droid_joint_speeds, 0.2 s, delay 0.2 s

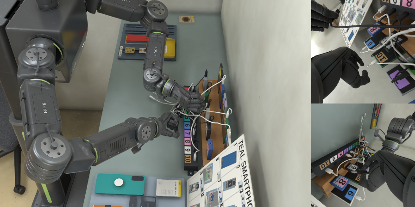R joints 80 73 -108 123 -128 11 130, 488 -186 169, 82 8 -57, -17 98 -9, 0, tips 10 30 90, 16 44 92, 6 38 53, -8 37 47, -18 35 43. L joints 70 18 -104 102 -24 -65 18, 568 -58 195, 96 23 -14, -23 97 0, 6, tips 14 -26 90, 15 -53 92, 5 -37 62, -9 -34 55, -18 -32 50. Torso joints 791. Base. Camera 492 -991 1109, -7 70 -71, 99 11 0

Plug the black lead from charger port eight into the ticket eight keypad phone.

[0.00, 0.00, 0.01, 0.00, 0.00, 0.00, 0.00, 1.00, 0.000, 0.000, 0.000, 0.000, 0.000, 0.000, 0.000, 0.000, 0.000, 0.000, 0.000, 0.000, 0.000, 0.000, 0.000, 0.00, 0.00, 0.00, 0.00, 0.00, 0.00, 0.00, 0.93, 0.000, 0.000, 0.000, 0.000, 0.000, 0.000, 0.000, 0.000, 0.000, 0.000, 0.000, 0.000, 0.000, 0.000, 0.000, 0.000, 0.000, 0.000, 0.00]
